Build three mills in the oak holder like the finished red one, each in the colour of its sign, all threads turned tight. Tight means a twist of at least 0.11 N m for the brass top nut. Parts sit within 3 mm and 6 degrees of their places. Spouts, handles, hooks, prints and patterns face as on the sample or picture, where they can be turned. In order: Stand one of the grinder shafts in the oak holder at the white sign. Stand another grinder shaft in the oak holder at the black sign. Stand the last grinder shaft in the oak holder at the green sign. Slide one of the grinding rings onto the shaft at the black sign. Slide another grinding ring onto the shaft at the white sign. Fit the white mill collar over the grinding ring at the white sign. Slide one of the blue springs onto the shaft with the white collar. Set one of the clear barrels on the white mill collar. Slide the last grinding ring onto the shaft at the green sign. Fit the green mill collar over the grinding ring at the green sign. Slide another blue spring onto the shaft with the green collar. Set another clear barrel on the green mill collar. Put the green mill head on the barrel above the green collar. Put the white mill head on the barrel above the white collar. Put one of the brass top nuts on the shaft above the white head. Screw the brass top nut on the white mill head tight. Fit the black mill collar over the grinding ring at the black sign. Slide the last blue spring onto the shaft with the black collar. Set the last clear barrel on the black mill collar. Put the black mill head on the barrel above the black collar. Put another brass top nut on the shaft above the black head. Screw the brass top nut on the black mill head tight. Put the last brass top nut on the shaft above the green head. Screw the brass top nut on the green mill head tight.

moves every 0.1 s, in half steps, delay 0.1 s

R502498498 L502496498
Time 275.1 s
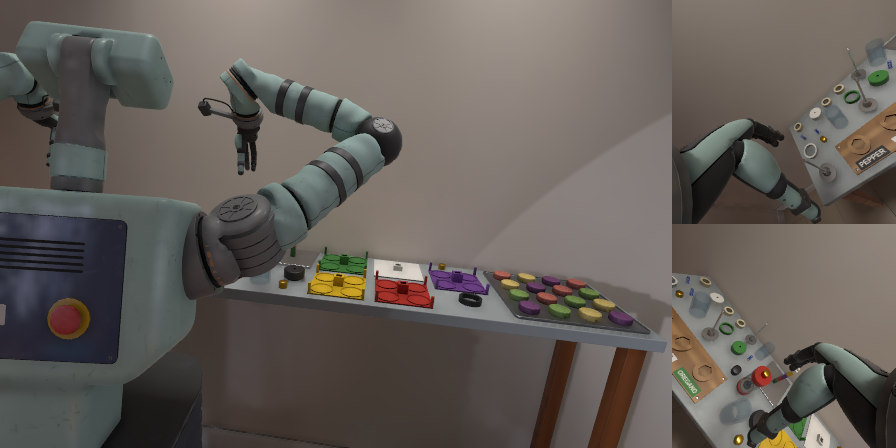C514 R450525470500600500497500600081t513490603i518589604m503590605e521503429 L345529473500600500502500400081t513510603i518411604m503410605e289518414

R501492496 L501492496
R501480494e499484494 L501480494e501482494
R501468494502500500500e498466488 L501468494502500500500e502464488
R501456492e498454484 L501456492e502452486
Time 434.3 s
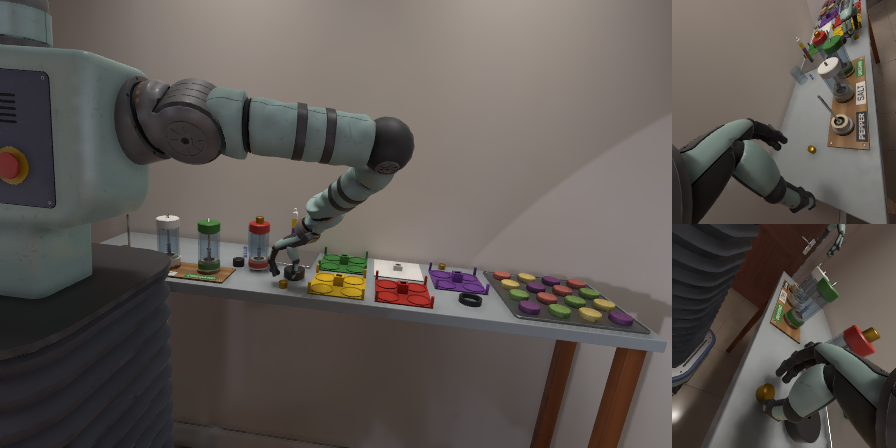C514 R475589471500600500411500545033t513517604i520562605m506562605e522503408 L333548493500600500427500431068t513501604i520420606m505420605e260478437

R500524498
R500510498
hold
hold
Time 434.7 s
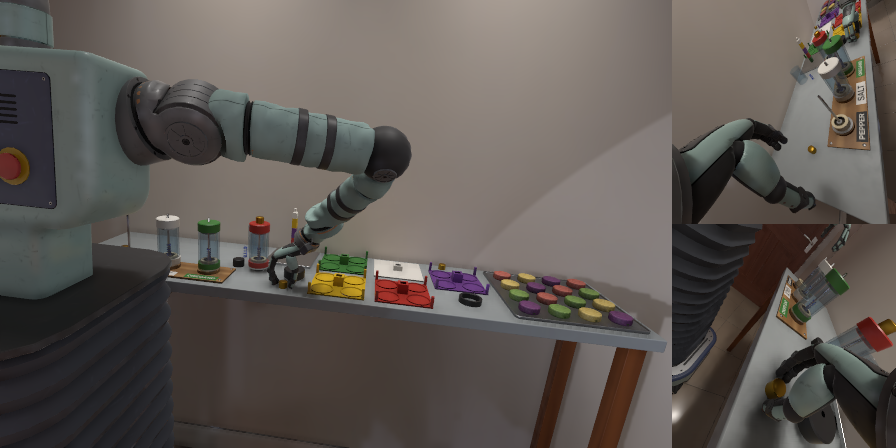C514 R475594471500600500411500545033t513517604i520562605m506562605e521507410 L333548493500600500427500431068t513501604i520420606m505420605e260479437

Rt500505500i500495500m500495500
hold
Rt500505500i500495500
Rt500504500i500495500m500495500
Rt499504500i500495500m500495500
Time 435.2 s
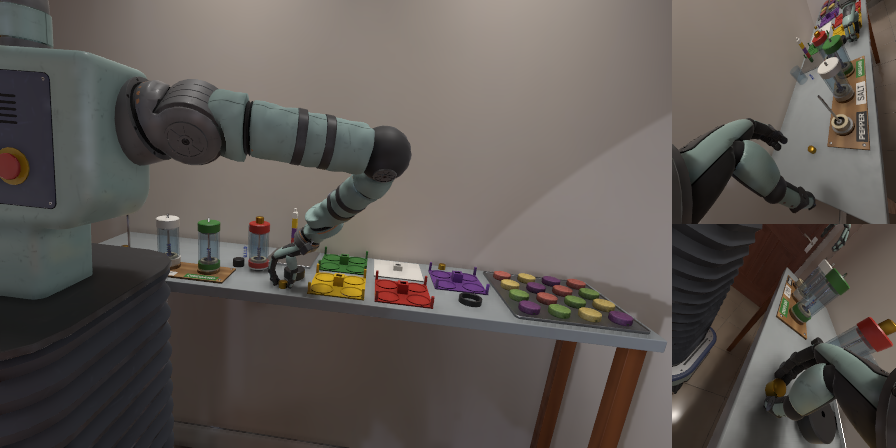C514 R475594471500600500411500545024t513521604i520557605m506557605e521507410 L333548493500600500427500431068t513501604i520420606m505420605e260479437

Rt499504500i500495500
Rt500504500i500495500m500495500
Rt500502500i500499500m500499500
Rt501507498i500497499m500498499
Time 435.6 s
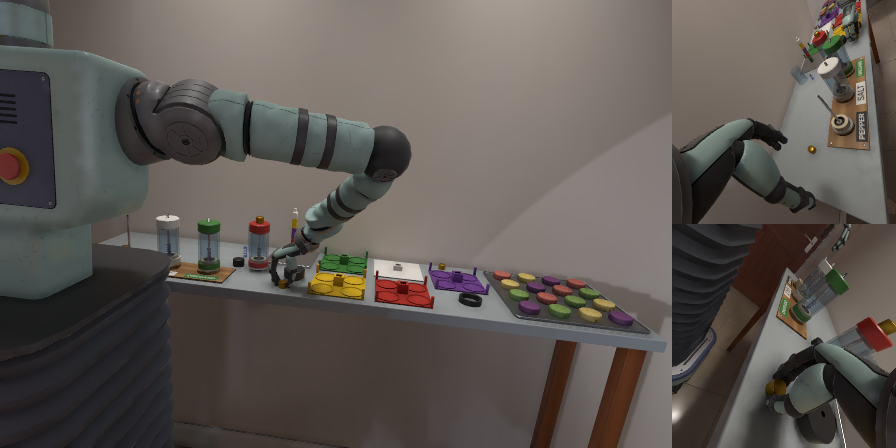C514 R475594471500600500411500545017t512523605i520553606m506553605e521507410 L333548493500600500427500431068t513501604i520420606m505420605e260479437

Rt502512496i499495498m500497498
Rt502513496i499494498m499495498
Ri499492498m499494498
hold
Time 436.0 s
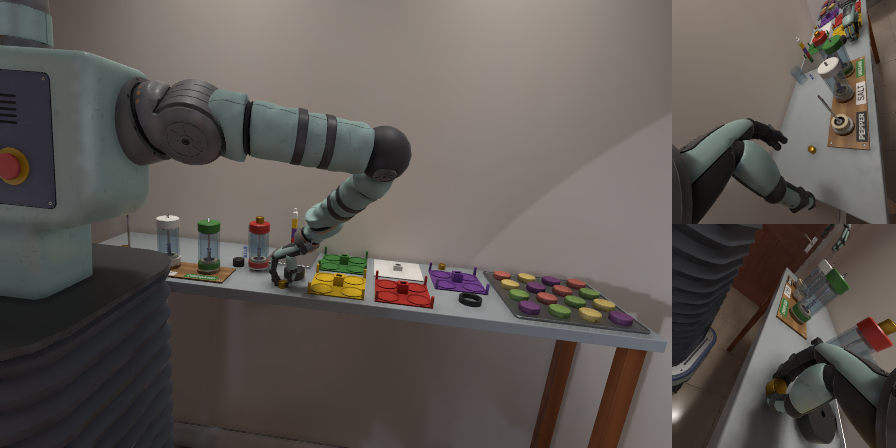C514 R475594471500600500411500545015t513525604i520553606m505553605e521507410 L333548493500600500427500431068t513501604i520420606m505420605e260479437

hold
R500482498t501512497
R498462498
R492438499502506500500
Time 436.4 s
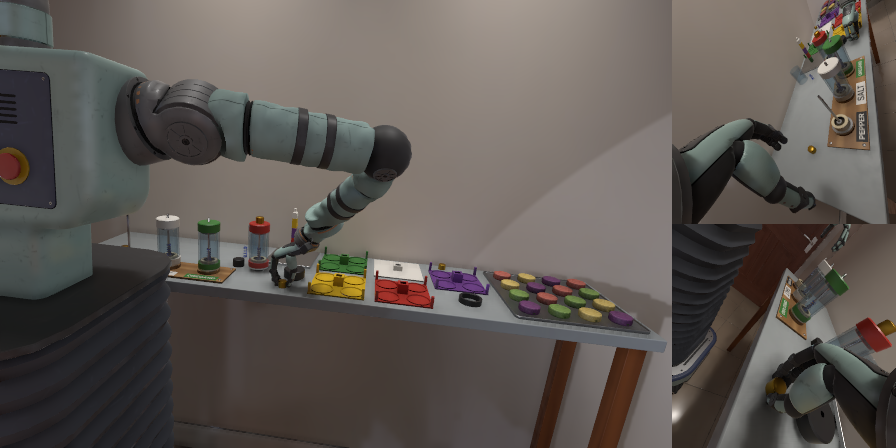C514 R475593471500600500411500545014t513525604i521553606m505552605e522506410 L333548493500600500427500431068t513501604i520420606m505420605e260479437

R486418502502512500500
R472406504500514500500
R455404508498516502500
R437412512500516502500
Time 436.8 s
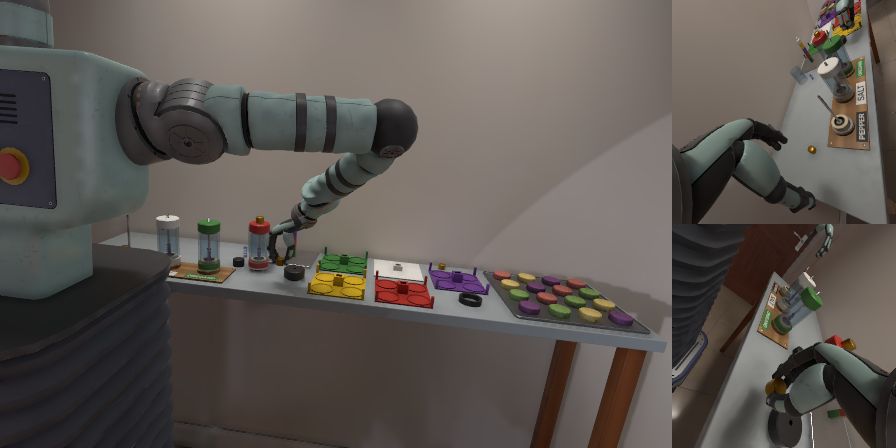C514 R471574472501600500415500553014t512525604i521553606m505552605e522492407 L333548493500600500427500431068t513501604i520420606m505420605e260479437

R423422514500516500500
R412436518500516500500
R402448519500518502500
R398460519500518502500
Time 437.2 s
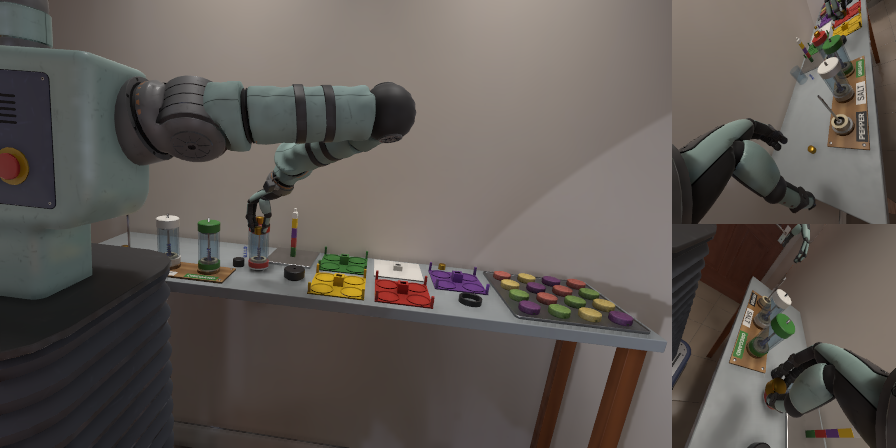C514 R453559476501600500422501562014t512525604i521553606m505552605e520492415 L333548493500600500427500431068t513501604i520420606m505420605e260479437

R396470522500518502500i498492497
R394476522500518502500e458538606
R392482520500518502500e442534612
R390490521500518502500
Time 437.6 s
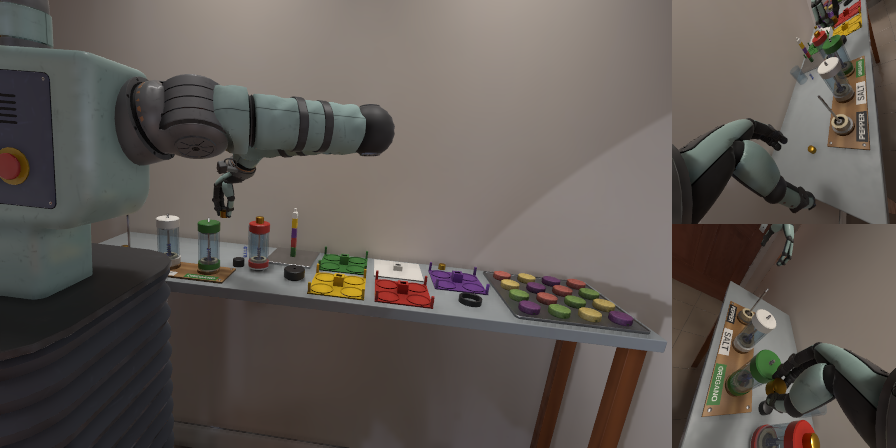C514 R430553481501600500431500572014t512525604i520552605m505552605e512500438 L333548493500600500427500431068t513501604i520420606m505420605e260478437

R392496520500516502500
R396498520500516502500
R403502517500516502500
R425504512500512502500
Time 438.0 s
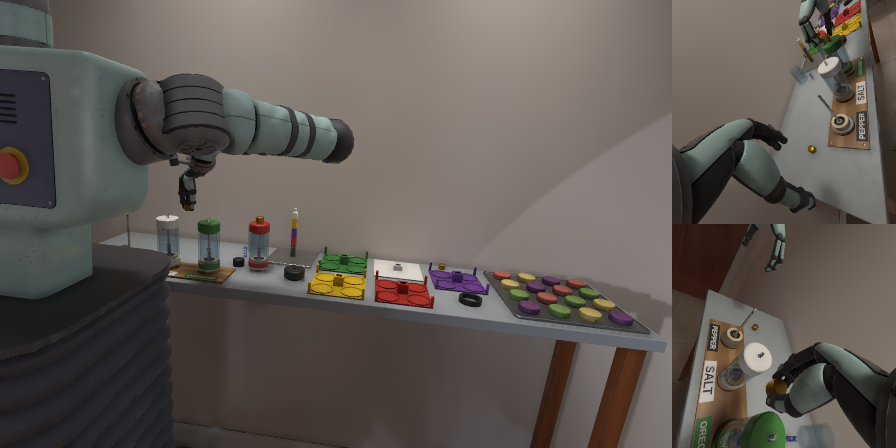C514 R406552486500600500440500580014t512525604i520552605m505552605e492506459 L333548493500600500427500431068t513501604i520420606m505420605e260478437

R450504507500508500500
R476500503
R496498499500502502500
hold
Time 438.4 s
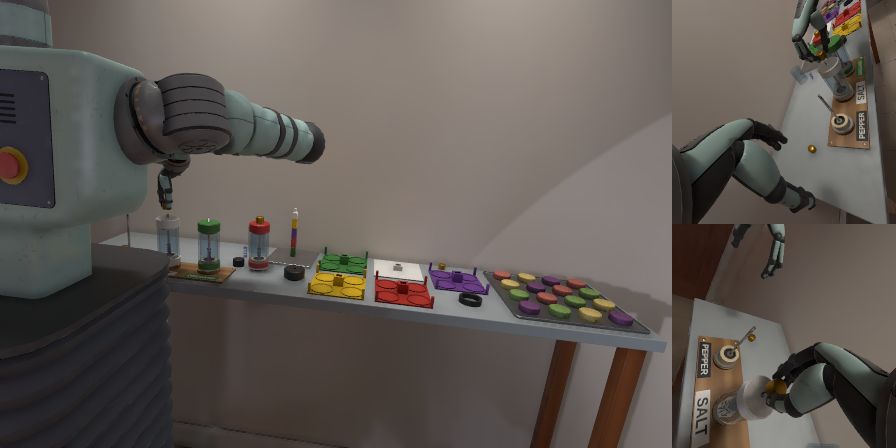C514 R396553488501600500444500583014t512525604i520552605m505552605e485507464 L333548493500600500427500431068t513501604i520420606m505420605e260478437

Rt503512496m501496498
hold
hold
R502498498
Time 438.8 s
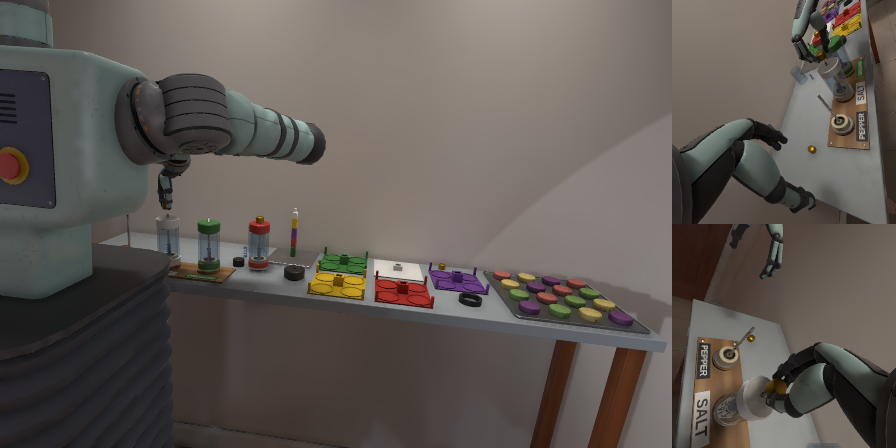C514 R397553488500600500444500583015t513525604i520552605m506552605e485508464 L333548493500600500427500431068t513501604i520420606m505420605e260478437

hold
R504498497
hold
hold
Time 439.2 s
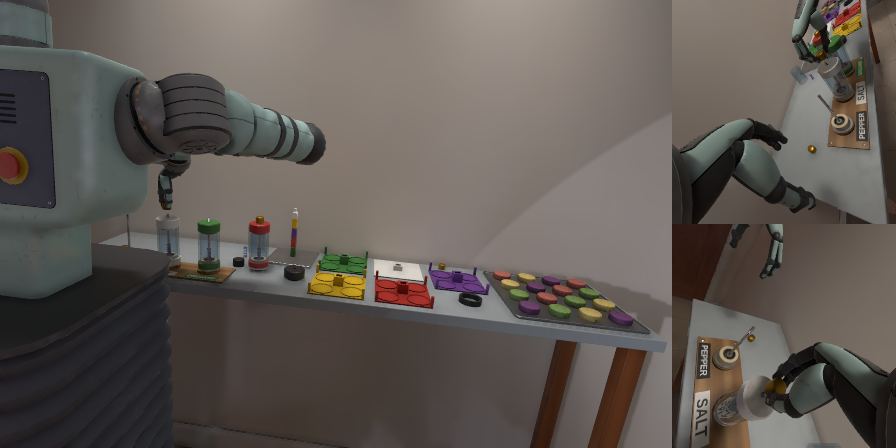C514 R397554488500600500444500583015t513525604i520552605m506552605e485508464 L333548493500600500427500431068t513501604i520420606m505420605e260478437

hold
R502506498502500498500
R504514499504500497500
R504514499
R502510498
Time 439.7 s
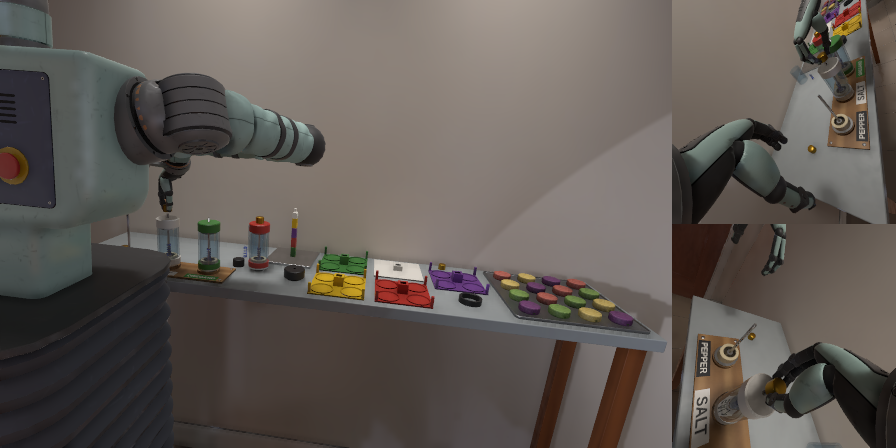C514 R397556488501600502444499583015t513525604i520552605m506552605e485510463 L333548493500600500427500431068t513501604i520420606m505420605e260478437

R501510496
R502510498
R502506498
hold
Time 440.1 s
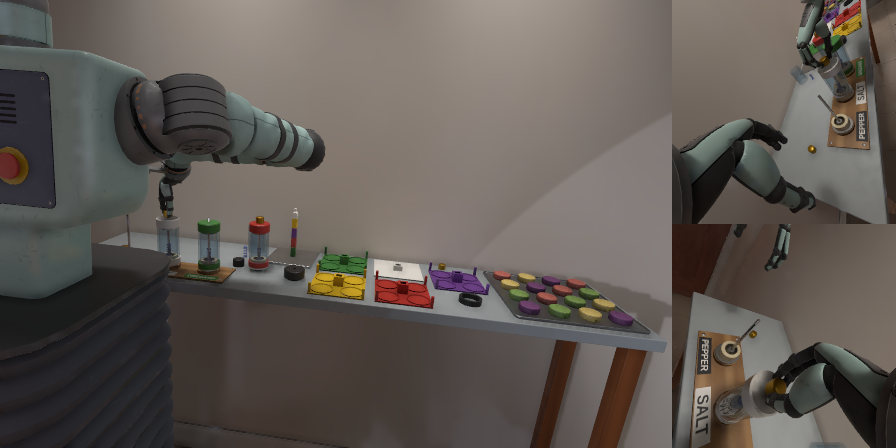C514 R397559488501600502444499583015t513525604i520553605m506552605e485512463 L333548493500600500427500431068t513501604i520420606m505420605e260478437

hold
R502498498498500500500
R502498500496504503500
R504498497498528502500
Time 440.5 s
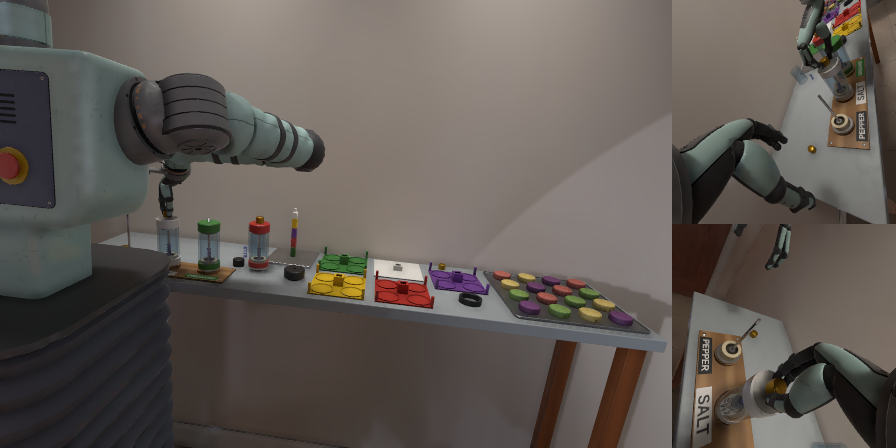C514 R397559488501600501445500583015t513525604i520553605m506552605e485511463 L333548493500600500427500431068t513501604i520420606m505420605e260478437

R504500497500556500500
R502500498500578500500
R500498498500588500500
R500498498500582498500
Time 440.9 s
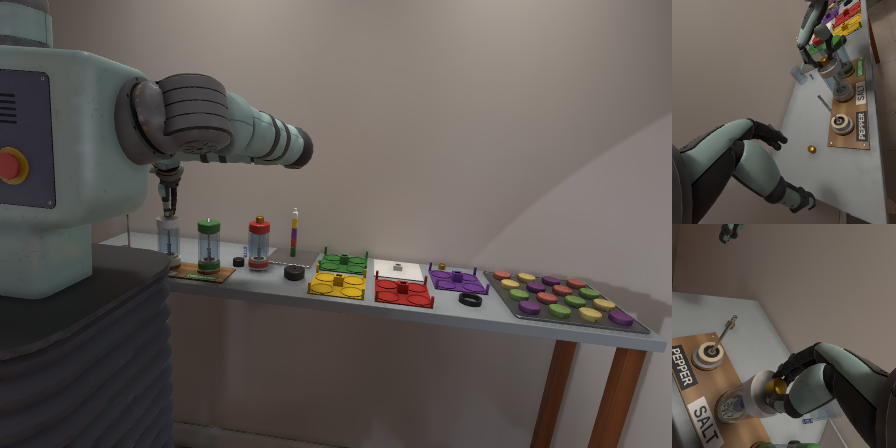C514 R398559488499600500496500600015t513525604i520552605m506552605e474509469 L333548493500600500427500431068t513501604i520420606m505420605e260478437

R502498498502568498500
R502498498502540500500
R502498498500514500500t501509498i498494498m500497499
Rt500503500i499498500m500499500
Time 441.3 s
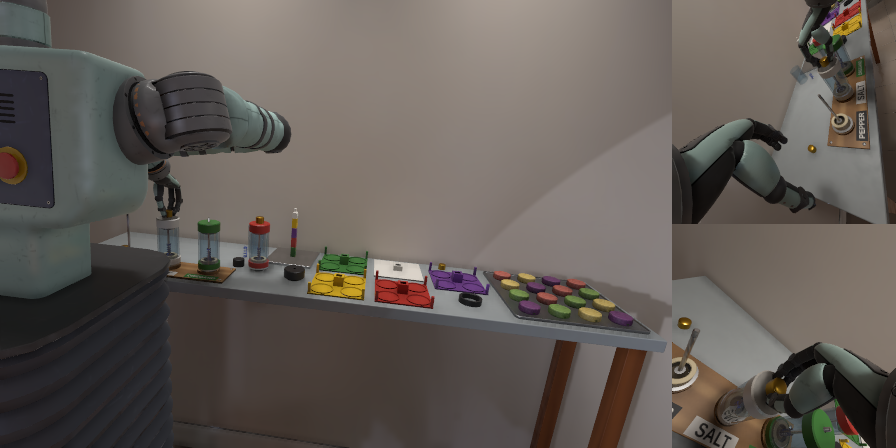C514 R397559488500600500528500596015t513525604i520552605m506552605e465503473 L333549493500600500427500431068t513501604i520420606m505420605e260478437

Rt500499500i500501500m500501500
Ri501502500
Rt501499500i500502500m500502500
Rt500498500i500502500m500503500
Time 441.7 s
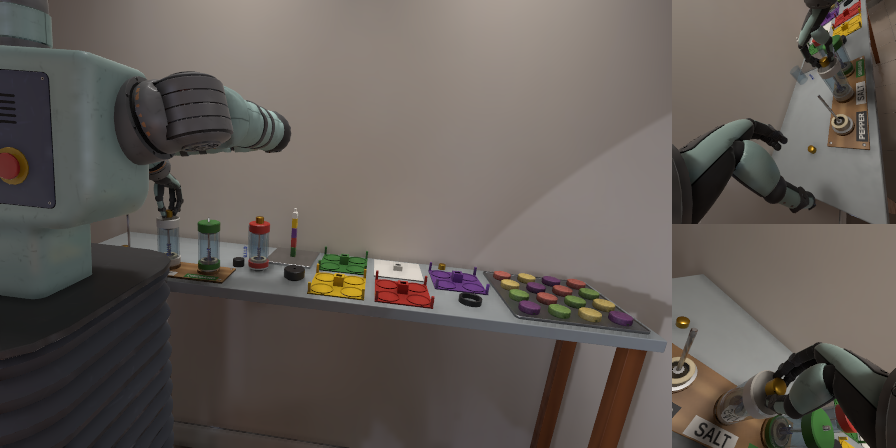C514 R397559488500600500528500596018t513523604i521554605m506553605e464503473 L333548493500600500427500431068t513501604i520420606m505420605e260478437

Rt500496500i500503500m500504500
hold
Ri500503500m500503500
Rt500500499m500502500
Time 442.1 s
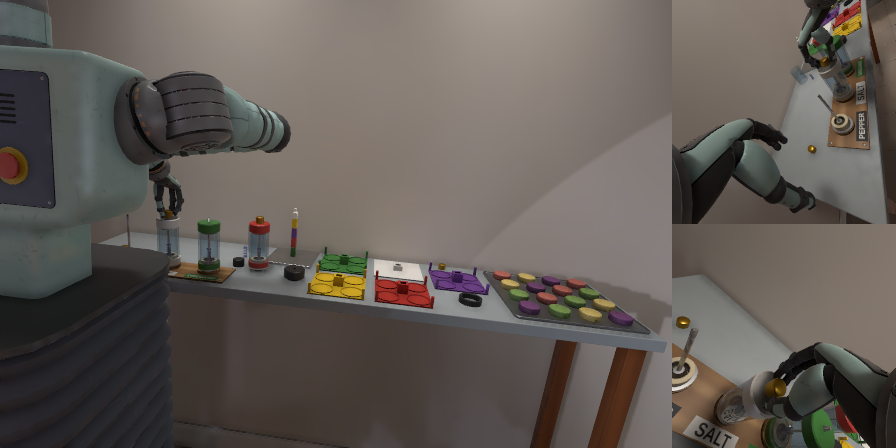C514 R397559488500600500528500596025t513519604i521557605m506557605e464503473 L333548493500600500427500431068t513501604i520420606m505420605e260478437

Rt500501500m500502500
hold
R502498498500496500500i500501500
R502498498500470500500
R502498498500440500500
